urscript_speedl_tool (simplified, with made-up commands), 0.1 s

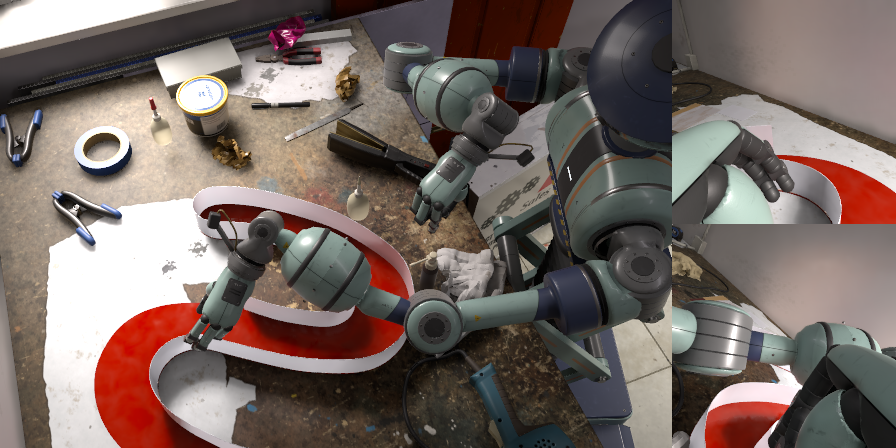R 170 1054 672, -17 97 -19, -70 -26 -67, 0, tips 21 44 80, 18 48 125, 6 43 75, -10 40 67. L -244 1141 524, -52 85 -2, 12 10 99, 46, tips 15 -16 124, 23 -78 125, 7 -78 125, -10 -41 66. Camera 2206, 0 84 54, 100 0 0

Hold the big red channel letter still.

right: speedl(in_tool([-0.003, 0.000, 0.027, -0.04, -0.13, -0.03]), a=5)
right: rq_move(255)
right: set_thumb([0.000, 0.000, 0.000])
right: set_index([0.000, 0.000, 0.000])
right: set_middle([0.000, 0.000, 0.000])
right: set_ring([0.000, 0.000, 0.000])
left: speedl(in_tool([-0.021, 0.003, 0.030, 0.00, 0.00, 0.00]), a=5)
left: rq_move(132)
left: set_thumb([0.000, 0.000, 0.000])
left: set_index([0.000, 0.000, 0.000])
left: set_middle([0.000, 0.000, 0.000])
left: set_ring([0.000, 0.000, 0.000])
